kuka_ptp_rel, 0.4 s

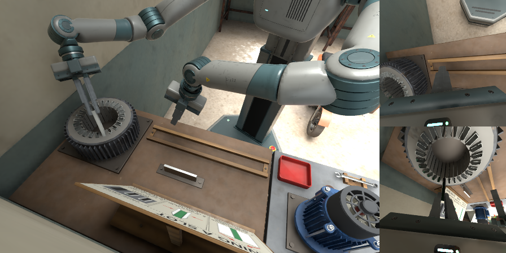R joints 54 27 -20 58 72 -88 -62, 804 -270 202, 25 64 -72, -93 37 1, 11. L joints 82 10 -106 93 75 -55 111, 592 -109 106, 12 -30 -95, -37 87 -32, 0. Torso joints 785. Base. Camera 919 258 670, -48 -42 -77, -68 73 2

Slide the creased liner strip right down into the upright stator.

R: PTP_REL {A1 4.59, A2 -2.89, A3 -6.94, A4 -2.35, A5 -7.41, A6 -2.50, A7 4.57}
R: GRIP(9.9)
L: GRIP(4.3)
